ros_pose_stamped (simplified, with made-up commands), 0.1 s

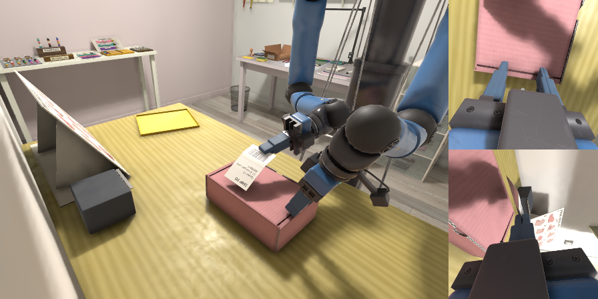R 522 -24 148, 91 -30 -27, 28 -1 96, 0. L 562 111 92, 0 -37 -93, -100 4 -2, 50. Base. Camera 972 285 467, -60 -61 -51, -72 70 2
right_pose: {position: {x: 0.5223, y: -0.0237, z: 0.1485}, orientation: {x: 0.629, y: 0.490, z: 0.335, w: 0.503}}
right_gripper: {position: 0.0001}
left_pose: {position: {x: 0.5622, y: 0.1110, z: 0.0918}, orientation: {x: 0.680, y: -0.708, z: 0.139, w: 0.131}}
left_gripper: {position: 0.0502}
base: {forward: 0.0000, left: 0.0000, turn_left: 0.000}

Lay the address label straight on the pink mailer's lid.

right_pose: {position: {x: 0.5163, y: -0.0169, z: 0.1461}, orientation: {x: 0.628, y: 0.489, z: 0.336, w: 0.503}}
right_gripper: {position: 0.0000}
left_pose: {position: {x: 0.5614, y: 0.1114, z: 0.0885}, orientation: {x: 0.677, y: -0.710, z: 0.138, w: 0.132}}
left_gripper: {position: 0.0501}
base: {forward: -0.0001, left: 0.0000, turn_left: -0.001}
